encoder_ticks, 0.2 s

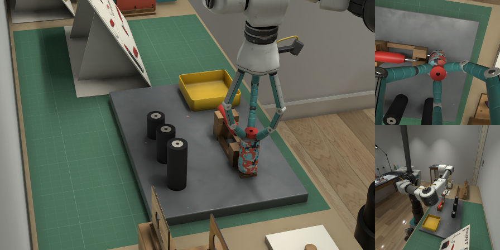R joints 100 26 -78 112 -82 102 -161, 403 2 131, 0 1 -100, 39 92 1, 22, tips 0 -17 199, 16 9 199, -15 8 199. Torso joints 269. Camera 825 937 831, -25 -79 -56, -96 28 2
3185,2349,1164,3318,1115,3203,218,22,0,-17,199,16,9,199,-15,8,199,269

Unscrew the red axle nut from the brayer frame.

3201,2352,1148,3317,1124,3191,477,24,0,-17,199,17,10,199,-16,9,199,269
